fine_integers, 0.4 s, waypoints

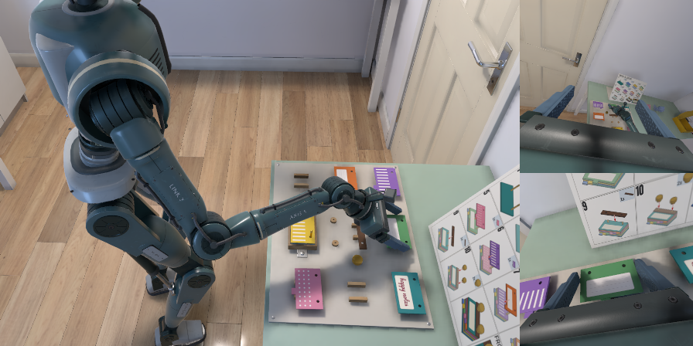R 609 -406 26, 74 -27 -62, -35 -94 -1, 99. L 436 99 562, 72 -60 -36, -54 -80 27, 110. Base. Camera 105 -922 915, 19 66 -73, 95 -30 -1
60899,-40633,2618,26585,-4809,12964,9923,43598,9906,56184,21745,-4513,13493,11000,0,0,0

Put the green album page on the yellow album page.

59474,-40117,5274,26585,-4807,12957,9534,43599,9906,56185,21744,-4513,13492,11000,-6,12,-1
